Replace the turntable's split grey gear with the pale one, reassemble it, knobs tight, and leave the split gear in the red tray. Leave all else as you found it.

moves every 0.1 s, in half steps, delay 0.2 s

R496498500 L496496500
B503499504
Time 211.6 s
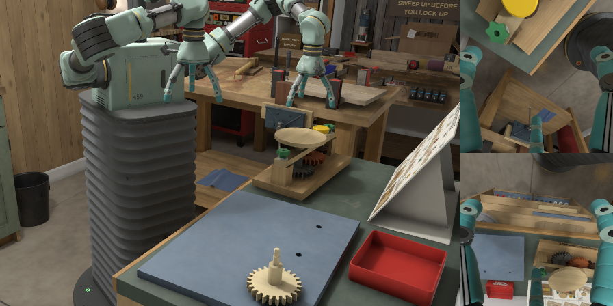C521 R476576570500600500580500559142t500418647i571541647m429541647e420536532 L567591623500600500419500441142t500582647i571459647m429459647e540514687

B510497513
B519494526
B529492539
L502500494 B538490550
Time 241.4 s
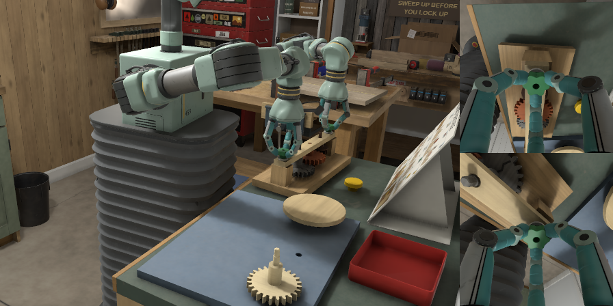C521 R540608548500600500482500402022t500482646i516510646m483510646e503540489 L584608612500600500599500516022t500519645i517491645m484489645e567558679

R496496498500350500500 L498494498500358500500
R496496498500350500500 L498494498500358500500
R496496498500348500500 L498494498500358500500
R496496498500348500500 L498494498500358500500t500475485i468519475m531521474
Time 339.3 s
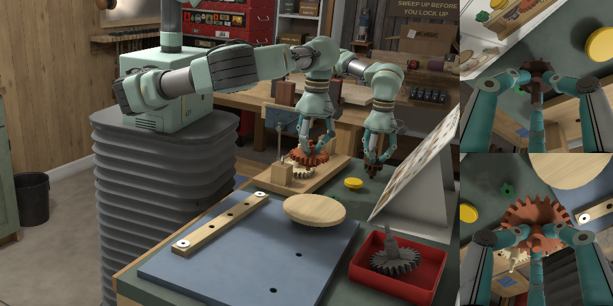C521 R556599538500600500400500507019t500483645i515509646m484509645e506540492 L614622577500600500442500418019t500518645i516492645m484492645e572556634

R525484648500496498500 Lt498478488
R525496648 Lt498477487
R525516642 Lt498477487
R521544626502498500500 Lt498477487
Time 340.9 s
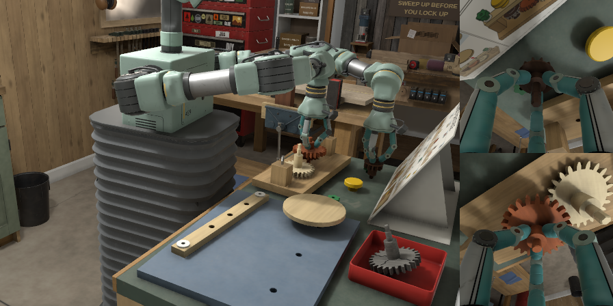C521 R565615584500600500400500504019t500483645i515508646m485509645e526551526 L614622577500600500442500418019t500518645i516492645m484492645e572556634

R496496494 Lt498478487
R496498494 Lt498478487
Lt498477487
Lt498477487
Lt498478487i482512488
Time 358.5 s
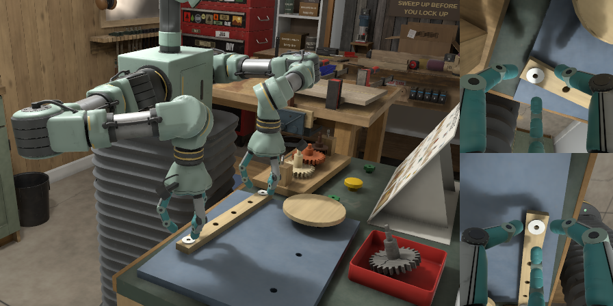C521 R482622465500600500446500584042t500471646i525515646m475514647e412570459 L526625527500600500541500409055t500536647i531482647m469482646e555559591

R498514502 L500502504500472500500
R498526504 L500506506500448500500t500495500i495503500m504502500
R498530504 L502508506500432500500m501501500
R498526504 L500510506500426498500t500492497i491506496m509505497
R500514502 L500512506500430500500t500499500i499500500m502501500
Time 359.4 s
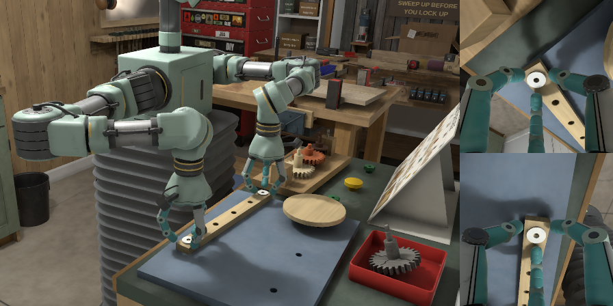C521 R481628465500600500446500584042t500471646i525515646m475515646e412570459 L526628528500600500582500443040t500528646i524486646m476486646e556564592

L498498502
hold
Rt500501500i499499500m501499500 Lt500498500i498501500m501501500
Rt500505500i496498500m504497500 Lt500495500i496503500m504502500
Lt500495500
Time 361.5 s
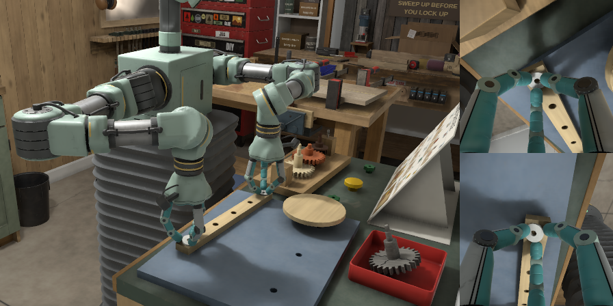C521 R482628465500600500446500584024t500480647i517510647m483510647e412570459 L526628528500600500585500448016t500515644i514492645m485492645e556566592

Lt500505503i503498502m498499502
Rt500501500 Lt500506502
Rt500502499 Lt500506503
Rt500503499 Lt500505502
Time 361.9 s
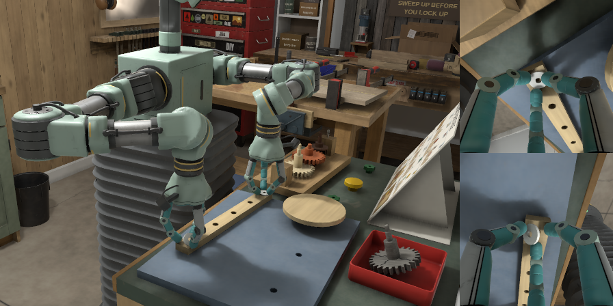C521 R481628464500600500446500584026t500477648i518510647m483510647e411571459 L526628528500600500585500448021t500517645i516491646m483490646e556565592

Lt500504502
hold
hold
hold
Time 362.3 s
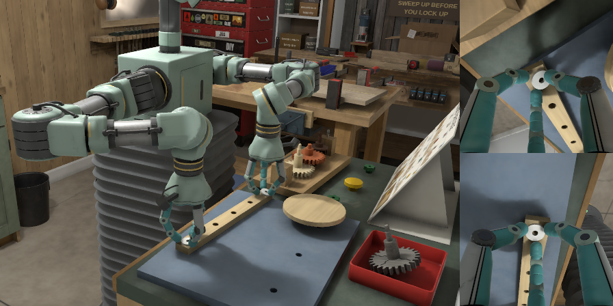C521 R481628464500600500446500584024t500479647i518510647m483510647e411571459 L526628528500600500585500447024t500521647i517490647m482490647e556565592

hold
hold
Lt500501501
Lt500501500
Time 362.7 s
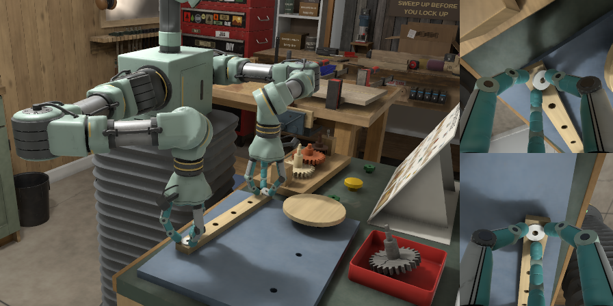C521 R481628464500600500446500584024t500479647i518510647m483510647e411571459 L527628527500600500585500448025t500522647i517490647m482490647e556565592

Lt500500499
hold
hold
Lt500500501
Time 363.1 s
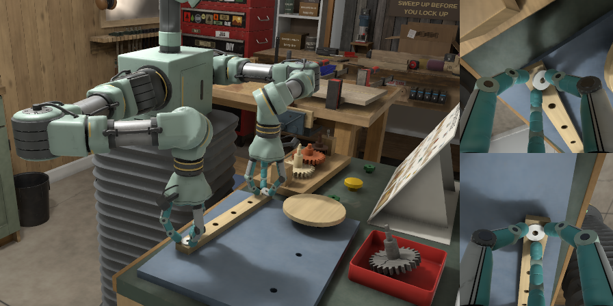C521 R481628464500600500446500584024t500479647i518510647m483510647e411571459 L527628527500600500585500448025t500521646i517490647m482490647e556565592

hold
L498498504
R498498504 L498496504t500500501
L498494504
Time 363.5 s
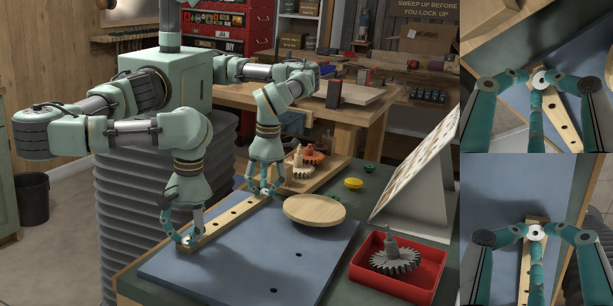C521 R481628464500600500446500584024t500479647i518510647m483510647e411571459 L527628528500600500585500448024t500521647i517490647m482490647e556565592

L500492502
R498496504 L500490502
R498494504 L502486502t500500499
R498488504 L502486500
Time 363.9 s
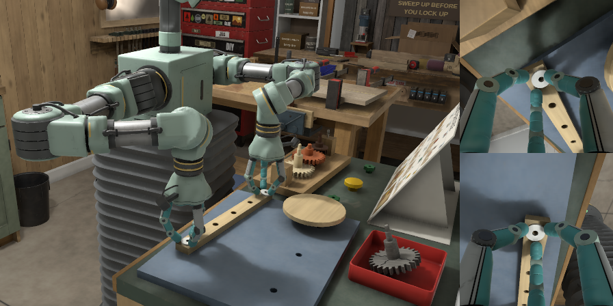C521 R481628465500600500446500584024t500479647i518510647m483510647e411571459 L527627528500600500585500448024t500521648i517490647m482490647e556565592

R498480504 L506486498
R500476502 L506488498
hold
hold
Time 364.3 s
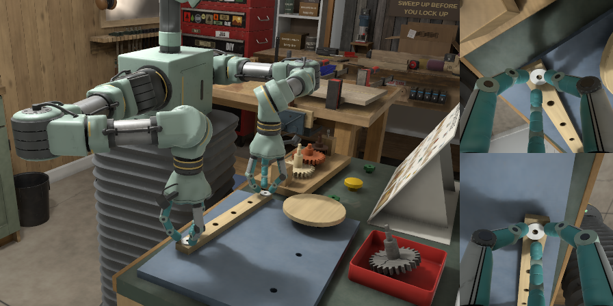C521 R481626465500600500446500584024t500479647i518510647m483510647e411570459 L527626527500600500585500447024t500520647i517490647m482490647e555564592

hold
hold
R498496504500486500500t500497500i503502500m497502500 Lt500503500i503498500m497498500
R498496504500472500500t500489500i510506500m490506500 Lt500511500i510494500m490494500
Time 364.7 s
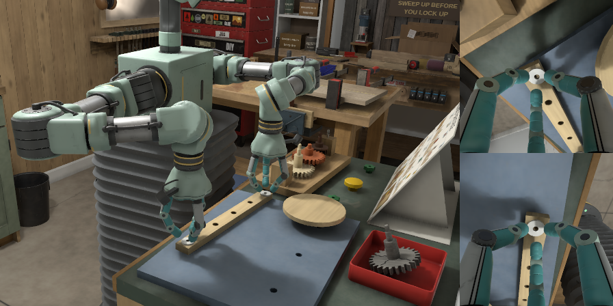C521 R481625465500600500446500584024t500479647i518510647m483510647e412570459 L528625527500600500585500448024t500520646i517490647m482490647e555563592

R500496504500460500500t500485500i513508500m487508500 L496498504t500515500i514492500m487492500
R500496502500456500500 L494498506
R500496502500454500500i506503500 L492498506
R500496502500454500500 L492496506
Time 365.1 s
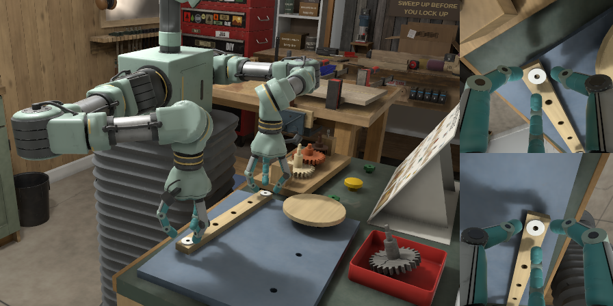C521 R482625465500600500432500573051t500466647i529517647m472517647e412570459 L527625527500600500585500447051t500534647i529483647m471483647e555563592

R500496504500454500500 L492496506
R500496504500454500500 L492496508
R498496504500454500500 L492498508
R498496504500454500500
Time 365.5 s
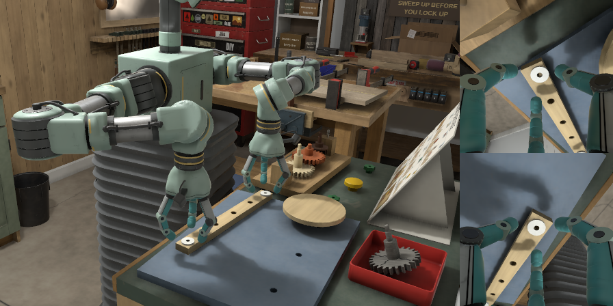C521 R482625465500600500415500553056t500464647i531518647m469518647e412570459 L526625528500600500585500448056t500536647i531482647m469482647e555563592

R500496504498454500500 L494504504
R500496502498454500500 L496510504
R500496502500454498500 L496514504
R500496502500456500500 L498514504
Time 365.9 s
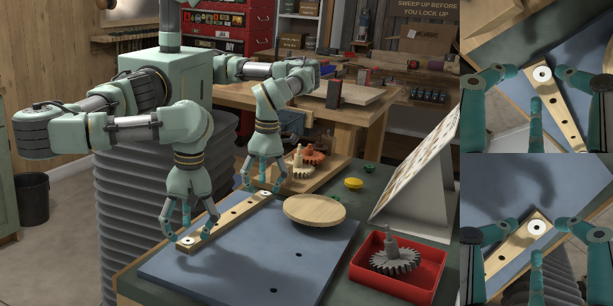C521 R482625465500600500405500530056t500464647i531518647m469518647e412570459 L525626528500600500585500448056t500536647i531482647m469482647e556564592

R498496504500468500500 L496510506
R498496504 L492504506
L490500508
L488498508
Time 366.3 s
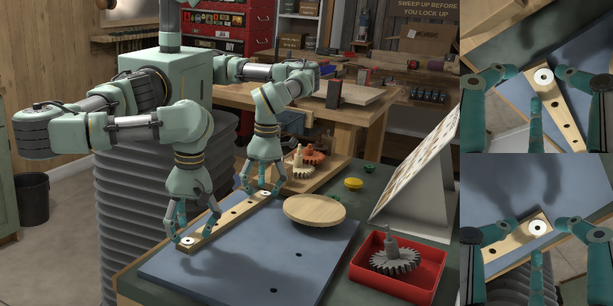C521 R482624465500600500401500510056t500464647i531518647m469518647e412570459 L525628528500600500585500448056t500536647i531482647m469482647e556565592

L490498508
L492498506
hold
L496496504
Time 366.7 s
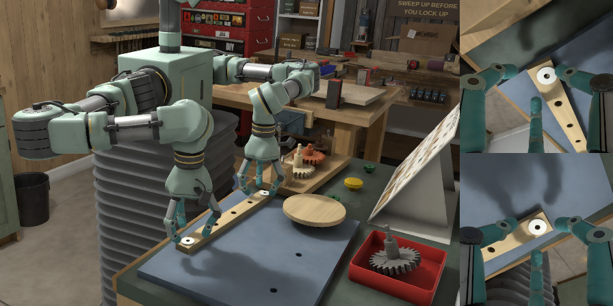C521 R482624465500600500400500510056t500464647i531518647m469518647e412570459 L524628529500600500585500447056t500536647i531482647m469482647e556566592

L498490504
L500486502500504500500
L504482498500520500500
L508480496500540500500
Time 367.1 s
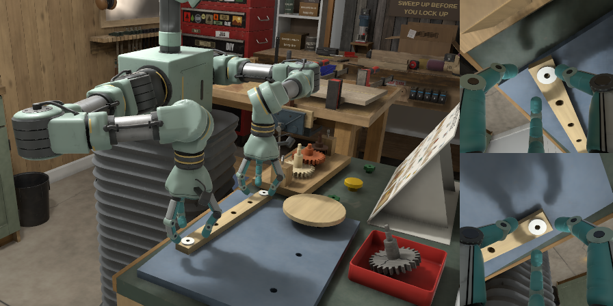C521 R482624465500600500400500510056t500464647i531518647m469518647e412570459 L523627529500600500585500447056t500536647i531482647m469482647e556565592

L510482494500560500500
L510486492500572500500
L510492492500574500500
L508494492498568500500
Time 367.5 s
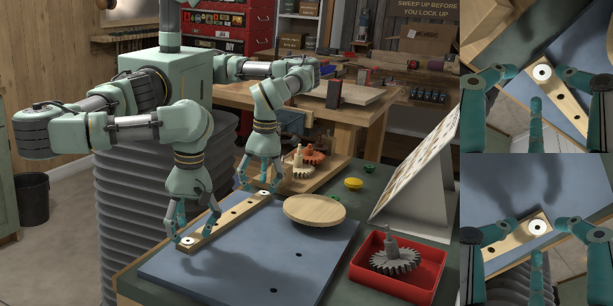C521 R482624465500600500400500510056t500464647i531518647m469518647e412570459 L525625528500600500567500426056t500536647i531482647m469482647e555561591

L506496496498546500500
L502496500500526500500
L500496502500510500500
hold
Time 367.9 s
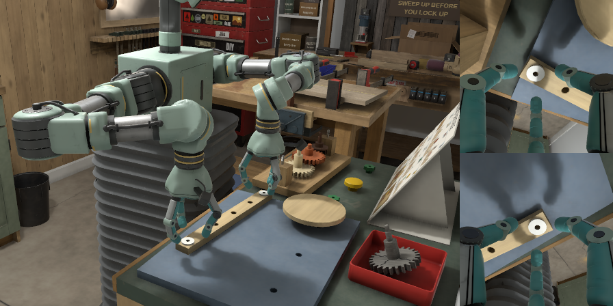C521 R482624465500600500400500510056t500464647i531518647m469518647e412570459 L526625527500600500542500409056t500536647i531482647m469482647e554559591

hold
hold
R500506502 L506504516
R500514502 L513510526
R500520504 L511516530
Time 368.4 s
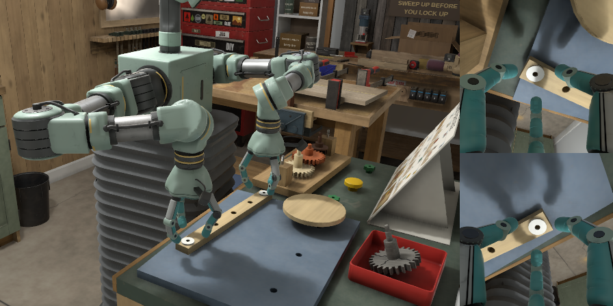C521 R482625465500600500400500510056t500464647i531518647m469518647e412570459 L526625527500600500541500409056t500536647i531482647m469482647e555559591

R500520504 L504518522
R498518504500500498500 L496514516
R498518502 L492508512
R498518502 L490502510
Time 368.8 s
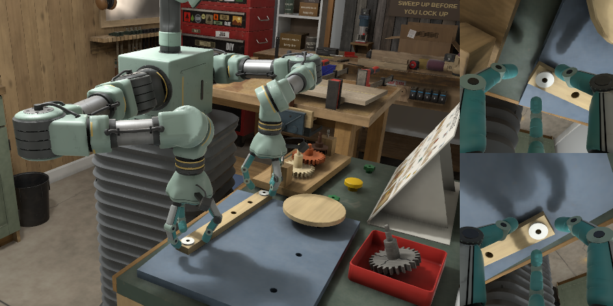C521 R482628465500600500400500510056t500464647i531518647m469518647e412571459 L528628530500600500541500409056t500536647i531482647m469482647e557561594

R498516502 L490500510
R498510502 L492498510
hold
hold
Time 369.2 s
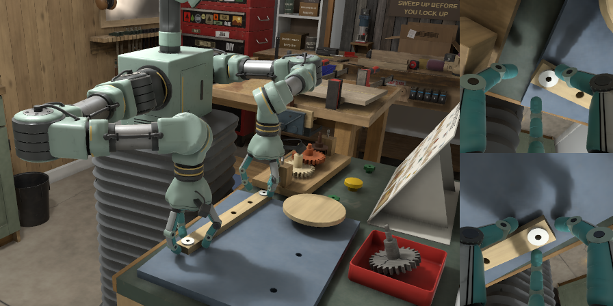C521 R482631465500600500401500510056t500464647i531518647m469518647e411571459 L526628532500600500541500409056t500536647i531482647m469482647e557561594

hold
L502496500
L504496494
L502496480
L497500468
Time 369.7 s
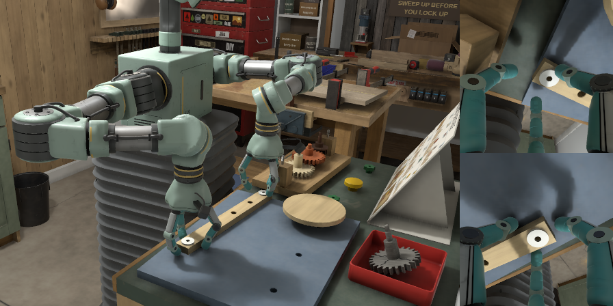C521 R482632465501600500400501510056t500464647i531518647m469518647e411571459 L526628532500600500541500409056t500536647i531482647m469482647e557561594

L493508472
L494516484
L498520496
L500516500
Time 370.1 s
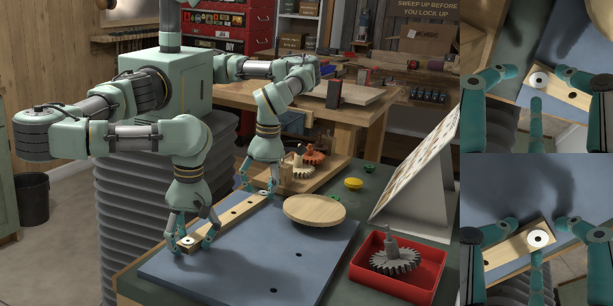C521 R482632465501600500401501510056t500464647i531518647m469518647e411571459 L526629527500600500541500409056t500536647i531482647m469482647e555562591

L500510502
hold
hold
hold
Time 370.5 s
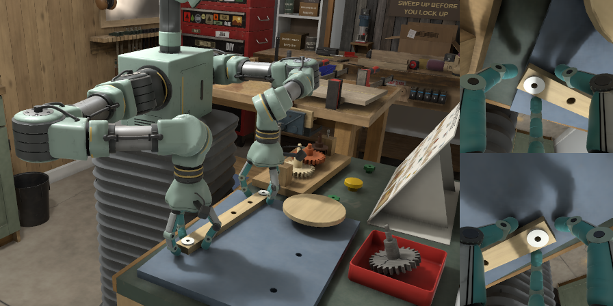C521 R482632465500600500401501510056t500464647i531518647m469518647e411571459 L526632527500600500541500409056t500536647i531482647m469482647e555564591

hold
Rt500509500i492496500m508495500 Lt500492500i492504500m508505500
Rt500513500i489494500m511494500 Lt500488500i489506500m511507500
Rt500502499i497499499m502498499 Lt500489500i490506500
Rt500505498i493496497m506496497 Lt500497499i495503498m505503498
